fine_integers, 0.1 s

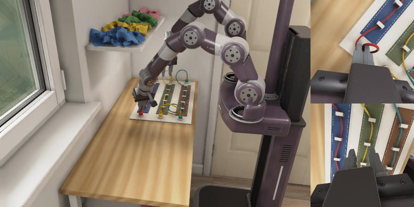R 436 -311 130, 9 -25 -96, -94 -33 0, 30. L 527 -5 74, 24 -44 -87, -87 -49 1, 4. Base. Camera 271 1200 713, 13 -88 -46, -99 -15 0
43608,-31082,13012,24202,-17189,3260,2961,52682,-549,7354,24195,-14133,6432,375,0,0,0

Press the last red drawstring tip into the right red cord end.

43594,-31069,13008,24203,-17191,3259,2961,52597,-463,7163,24191,-14132,6431,0,-13,-7,-1
